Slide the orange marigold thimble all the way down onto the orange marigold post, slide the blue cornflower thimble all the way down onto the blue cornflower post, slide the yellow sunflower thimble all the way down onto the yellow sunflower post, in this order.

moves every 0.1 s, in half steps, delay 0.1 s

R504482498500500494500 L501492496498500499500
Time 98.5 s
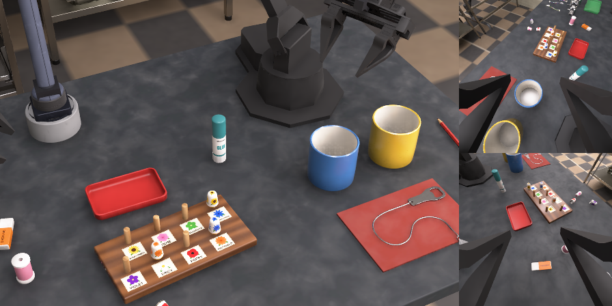C542 R412682456575566502505498400066 L539674494453571447425500566066

L498496493
L492502488502502501500
L474514472506506500500
L451528456510508498500
L433540440511510493500
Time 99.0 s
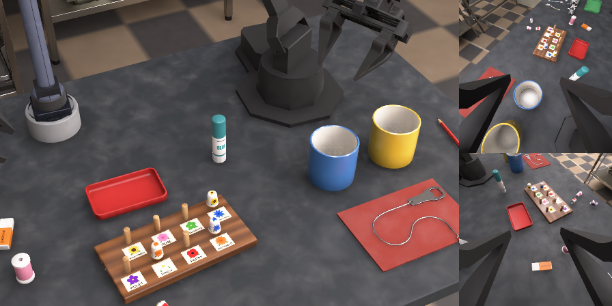C542 R412682456575566503505498400066 L538675492453572448425498566066

L419548431511510491497
L417546424508506488500
L416540420506502487489
L413538417505500485500
L411540416505496485487
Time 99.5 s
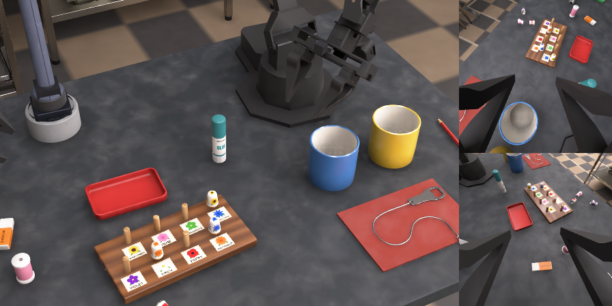C542 R412682456575566503505498400066 L523685478456578456427497569052

L411540413505494485500
L412538412502492486490
L412538412502490486500
L412540412500488484500
L414546416499486486500
